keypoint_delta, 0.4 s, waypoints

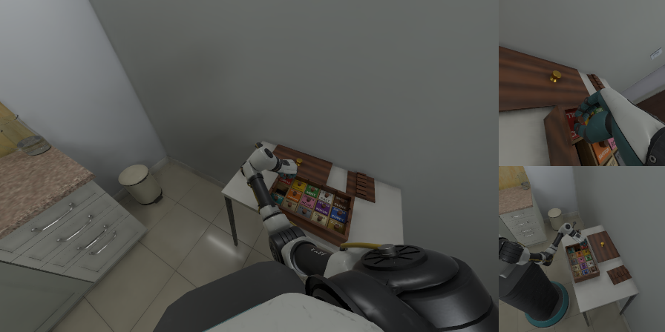R 176 614 498, 18 98 5, 93 -19 31, 9, tips 15 35 124, 23 59 125, 6 59 125, -10 43 56, -22 42 51. Base. Camera 699, 0 74 68, 100 0 0

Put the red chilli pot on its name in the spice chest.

R500511500509497504491501498t501511497i499494498m500495498r500500500l500500500 B500500500
